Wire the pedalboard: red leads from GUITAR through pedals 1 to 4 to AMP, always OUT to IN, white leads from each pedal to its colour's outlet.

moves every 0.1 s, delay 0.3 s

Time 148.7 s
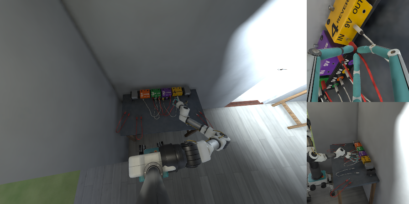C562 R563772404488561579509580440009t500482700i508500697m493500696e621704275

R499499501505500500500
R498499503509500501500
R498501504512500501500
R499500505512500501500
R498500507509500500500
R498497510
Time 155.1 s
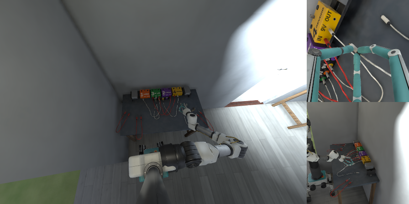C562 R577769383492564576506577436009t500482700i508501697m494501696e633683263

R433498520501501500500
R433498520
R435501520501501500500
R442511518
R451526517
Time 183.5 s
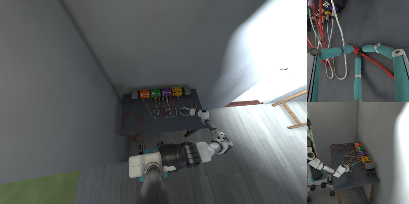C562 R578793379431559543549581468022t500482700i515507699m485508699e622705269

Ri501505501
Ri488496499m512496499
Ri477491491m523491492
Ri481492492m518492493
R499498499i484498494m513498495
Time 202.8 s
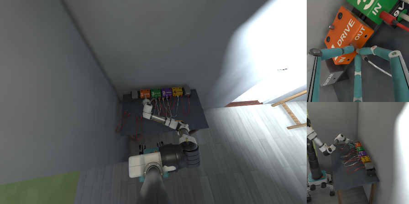C562 R473769406486566574512575435010t500484699i507505698m492505697e560732306

hold
R500499496i513508504m490502503
R501499493t500497501i513508504m490502503
R501499490
R500499488
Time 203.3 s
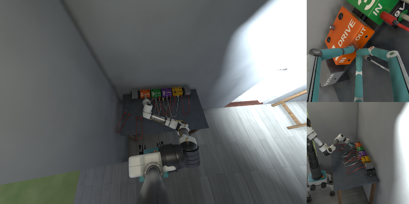C562 R473769406486566574512575435008t500484699i504503696m493507697e561732306

R499499488
R499499489
R500499492
hold
hold
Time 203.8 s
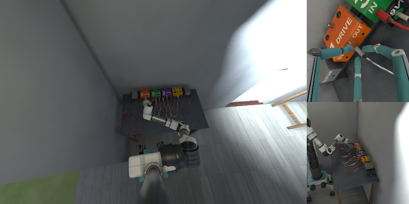C562 R474769402486566574512575435022t500482700i515509699m485508699e562733304

hold
R498502499503501500500
R498505499507502501500
R497508499509503501500
R498507498509502501500
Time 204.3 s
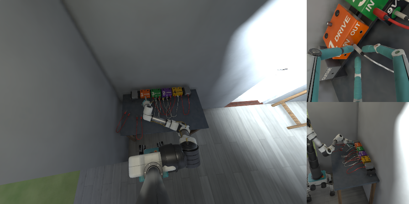C562 R474770401486564575511577437022t500482700i515509699m485508699e562733303

R498504498506501501500
R499501499
hold
hold
Ri482489493m518490493
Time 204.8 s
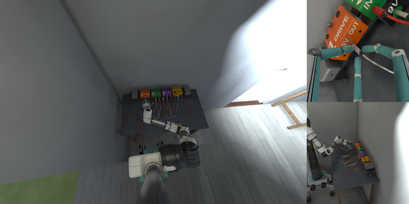C562 R473772401487557581509582444022t500482700i515509699m485508699e562736300

hold
Ri484491494m515492495
Ri481492492m519492492
Ri479493491m521494491
Ri478495491m522496491
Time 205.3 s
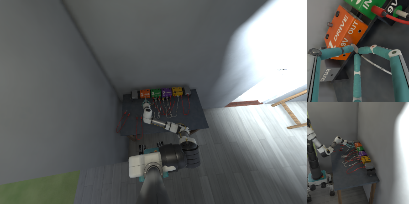C562 R473772401487557581509582444010t500482700i507502697m492501697e562736300

Ri477498490m524498490
Ri476499490m525501490
Ri475500490m525501490
hold
hold
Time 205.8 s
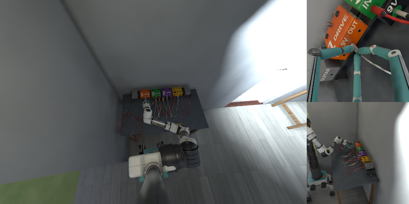C562 R473772401487557581509582444009t500482700i506504696m494504697e562736300

hold
hold
hold
hold
hold
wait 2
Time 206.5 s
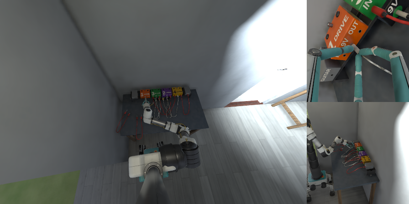C562 R473772401487557581509582444011t500482700i506506697m493506697e562736300

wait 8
R497497501
R495496503
R495495505
R497496508
R499496510i477492490m525494489
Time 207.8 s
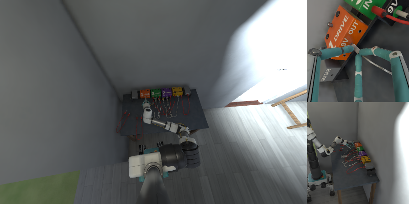C562 R473771401487557581509582444012t500482700i506507697m493506697e561736300

R500495511i483491493m526492488
R500495513i484489493
R500494514i484487493
R501495513i482489493m525491489
hold
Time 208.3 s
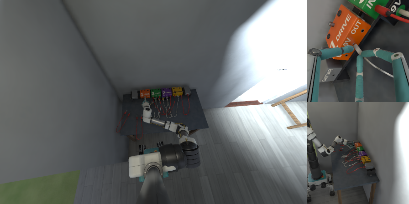C562 R472771403487558581509582443018t500482700i505514697m493511698e560735302

hold
hold
hold
R501497506i490493497m512493496
R500497503i500499500m500499500
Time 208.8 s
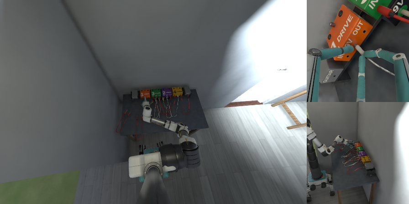C562 R472771405487558580509581442023t500482700i506518697m494515697e560735303

R499499500i501500500m500499500
R499500496m500499500
R499501491i499499500
R499500488
R500499491m501500500
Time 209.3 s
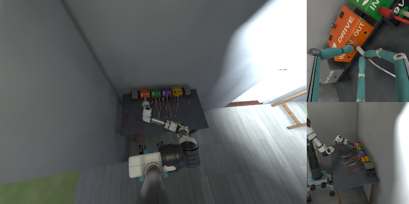C562 R472770403487557581509582444024t500482700i508518698m492515698e560735302

hold
hold
R499499498
hold
hold
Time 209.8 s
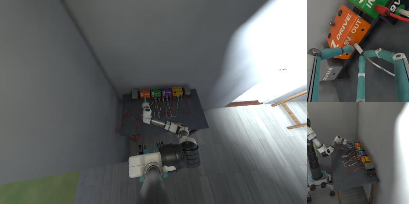C562 R472771401487557581509582444023t500482700i507518698m493515698e561736300

hold
Rt500497500i501501500m498501500
hold
Ri501501500
hold
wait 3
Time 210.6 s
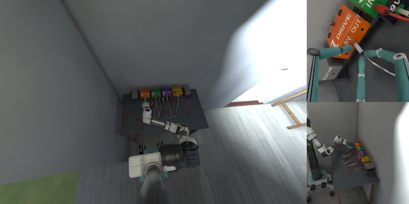C562 R472771401487557581509582444027t500479700i508519698m491516698e561736300

hold
R500499498506500500500t500496500i506501500m494501500
R500500497511500501500i509497501m491499501
R500502496515499502500i510495501m491497501
R500502496516499503500i507495501m494497501
R499502498512499502500
R498501500507499501500i502499501m498499501
